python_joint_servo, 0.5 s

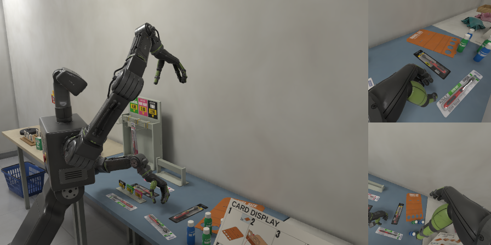R joints 150 24 -99 70 110 -98 46, 440 -119 651, 0 0 -100, 100 0 0, 96, tips 15 -12 123, 21 106 124, 4 106 125, -13 107 122, -28 104 102. L joints 27 23 -49 108 37 -65 55, 414 -31 62, -25 -52 -82, -96 22 16, 29, tips 16 -25 125, 21 -69 126, 4 -68 125, -12 -69 121, -27 -70 109. Torso joints 446. Base. Camera -167 -1473 863, 43 86 -26, 89 -45 -1
right.servo_j([2.622, 0.416, -1.726, 1.226, 1.916, -1.709, 0.806])
right.gripper.move(0.096)
right.move_thumb(0.015, -0.012, 0.123)
right.move_index(0.021, 0.106, 0.124)
right.move_middle(0.004, 0.106, 0.125)
right.move_ring(-0.013, 0.107, 0.122)
right.move_little(-0.028, 0.104, 0.102)
left.servo_j([0.464, 0.403, -0.849, 1.877, 0.649, -1.126, 0.967])
left.gripper.move(0.029)
left.move_thumb(0.016, -0.025, 0.125)
left.move_index(0.021, -0.069, 0.126)
left.move_middle(0.004, -0.068, 0.125)
left.move_ring(-0.012, -0.069, 0.121)
left.move_little(-0.027, -0.070, 0.109)
torso.move(0.446)
base.move(0.000, 0.000, 0.000)

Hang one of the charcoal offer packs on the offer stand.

right.servo_j([2.622, 0.418, -1.726, 1.230, 1.916, -1.708, 0.808])
left.servo_j([0.601, 0.179, -1.077, 1.837, 0.361, -1.483, 1.169])
left.move_thumb(0.015, -0.025, 0.125)
left.move_middle(0.004, -0.068, 0.126)
